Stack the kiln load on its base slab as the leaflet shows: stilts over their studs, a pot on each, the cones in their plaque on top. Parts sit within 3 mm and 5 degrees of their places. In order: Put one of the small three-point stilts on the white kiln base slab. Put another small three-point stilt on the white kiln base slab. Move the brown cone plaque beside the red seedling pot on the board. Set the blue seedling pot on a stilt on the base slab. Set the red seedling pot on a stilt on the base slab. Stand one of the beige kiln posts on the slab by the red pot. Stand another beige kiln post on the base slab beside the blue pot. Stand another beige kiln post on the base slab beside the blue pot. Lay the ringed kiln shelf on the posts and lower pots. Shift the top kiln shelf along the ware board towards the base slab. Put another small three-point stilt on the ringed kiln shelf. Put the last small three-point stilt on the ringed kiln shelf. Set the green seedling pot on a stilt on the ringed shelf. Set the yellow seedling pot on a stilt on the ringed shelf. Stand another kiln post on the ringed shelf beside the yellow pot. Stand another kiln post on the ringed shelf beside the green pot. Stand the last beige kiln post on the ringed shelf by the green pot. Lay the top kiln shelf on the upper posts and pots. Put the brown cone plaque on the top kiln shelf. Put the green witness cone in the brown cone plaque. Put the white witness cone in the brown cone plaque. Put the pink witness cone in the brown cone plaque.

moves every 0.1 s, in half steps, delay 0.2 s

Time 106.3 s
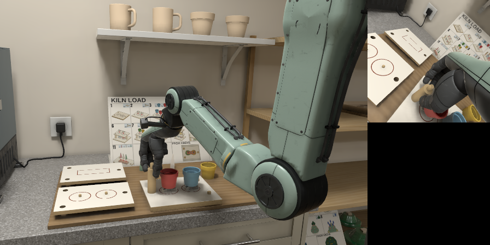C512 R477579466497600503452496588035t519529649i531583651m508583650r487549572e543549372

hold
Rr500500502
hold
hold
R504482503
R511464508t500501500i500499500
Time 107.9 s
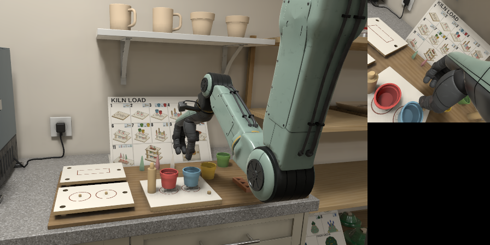C512 R506571490497600503459496591033t520530649i531582650m508582650r487548579e543547387

R580498565500506500500
R578496566500506500500
R577496564501508497500
R577496564501508497500
R578496566502506499500
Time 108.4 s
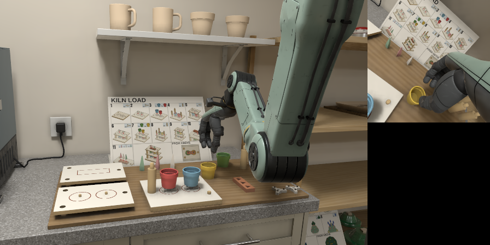C512 R528571509497600503464497593033t520530649i531582650m508582650r487548579e547543401

R578496566502506499500
R579496563502506499500
R576496562502506499500
R566498556501506497500
R554500544
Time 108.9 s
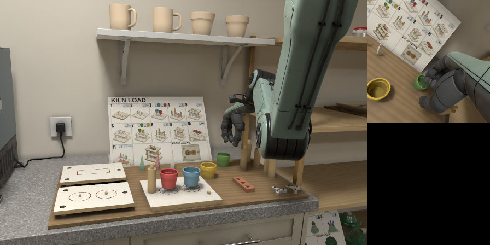C512 R550570527498600503469497595033t520530649i531582650m508582650r487548579e555535417

R535512529504504498500
R517520516
R506516504
hold
R499500498500500500500
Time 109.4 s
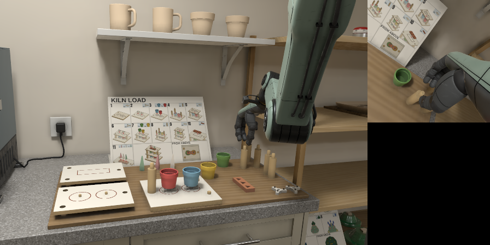C512 R561573536499600503472496596033t520530649i531582650m508582650r487548579e559531423

hold
R500502500
R497514499
R497528499
R499536498
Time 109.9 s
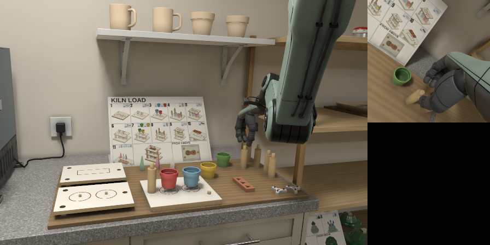C512 R561574536499600503472496596033t520530649i531582650m508582650r487548579e559531423

R500536500
R500532500
R499522498
R499510498
hold
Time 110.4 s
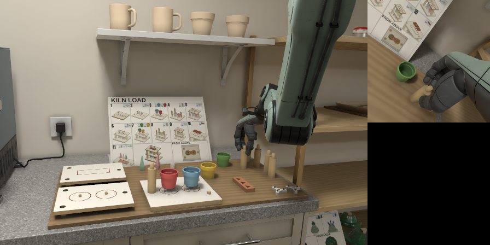C512 R561583536499600503472496596033t520530649i531582650m508582650r487548579e558532422

hold
Rt500502500i500499500m500498500
Rt500506500i500496500m500495500
hold
Rt500505500i500496500m500495500
Rt500505500i500496500m500495500
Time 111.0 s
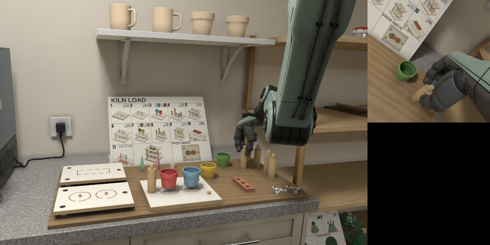C512 R561583536499600504472496596025t520535649i531579650m508578650r487548579e558532422

Rt500505500i500496500m500495500
Rt499500500i500496501m500500499
Rt499503499i499500500m500499499
Rt500508498i499499499m500497499r500500499
Rt501513496i499497498m500494498r500500497
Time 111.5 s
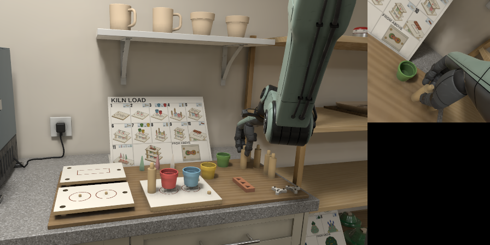C512 R561583536499600504472496596020t519536649i531575651m508576650r487548579e558532422

Rt501511497r500500496
Rm500494498
R500500500i499496499r500500497
Rr500500497
Ri499495499r500500497
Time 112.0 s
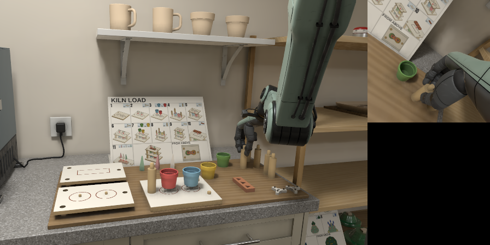C512 R561583536499600504472496596018t520538649i531576650m508576650r487548575e558532422

R499498498t501510497r500501497
R498482496500502500500t501511497m500493498r500501497
R495466489500504500500r500501497
R484464472499510498500
R473472455499516498500r500501498
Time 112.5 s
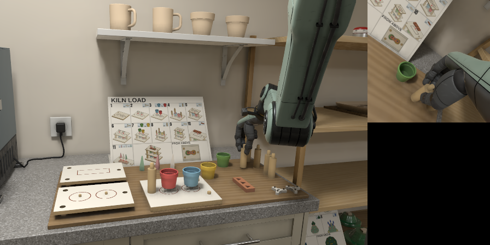C512 R560580535499600504474496596018t520538649i530575650m508575650r487549570e558533421

R462484438500522500500t500513496i499494498m499493497r500502498
R456492426500528500500
R451496417499530498500
R450496415499532498500
R449496413497532499500
